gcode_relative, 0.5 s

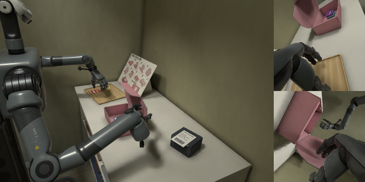R 580 -206 165, 87 47 -15, -48 88 -2, 50, tips 17 13 124, 27 80 125, 6 80 124, -16 80 121. L 473 348 96, 1 -1 -100, -54 84 -1, 68, tips 17 -4 124, 27 -89 125, 6 -89 125, -16 -89 121. Base. Camera 180 -947 681, 39 82 -42, 91 -42 3

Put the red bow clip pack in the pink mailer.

T1 G91 G1 X0.0 Y0.0 Z0.0 A0.0 B0.0 C0.0 S50.1
T2 G91 G1 X-15.0 Y112.2 Z-14.5 A0.0 B0.0 C-18.2 S68.0
